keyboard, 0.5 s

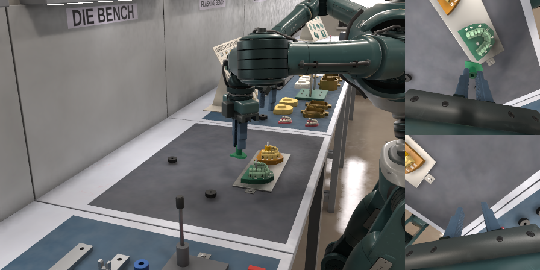R 210 379 1390, 0 100 0, -62 0 79, 36. L 92 383 1040, 0 100 0, 39 0 -92, 14. Base. Camera 1355, 0 33 95, 100 1 0

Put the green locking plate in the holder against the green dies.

L> d41 f8 w18 q24 x14
